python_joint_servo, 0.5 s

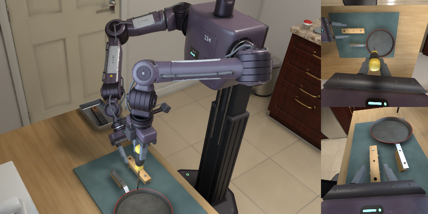R joints 76 25 -114 84 -20 19 -123, 468 76 63, -7 73 -68, 100 9 -1, 52. L joints 124 38 -126 87 -77 26 134, 544 264 290, 0 0 -100, 0 100 0, 29. Torso joints 828. Base. Camera 925 927 1042, -45 -67 -60, -86 51 7
right.servo_j([1.329, 0.430, -1.991, 1.458, -0.356, 0.323, -2.142])
right.gripper.move(0.052)
left.servo_j([2.160, 0.666, -2.205, 1.521, -1.348, 0.461, 2.330])
left.gripper.move(0.029)
torso.move(0.828)
base.move(0.000, 0.000, 0.000)

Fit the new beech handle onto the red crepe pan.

right.servo_j([1.293, 0.375, -1.992, 1.401, -0.342, 0.316, -2.145])
left.gripper.move(0.000)
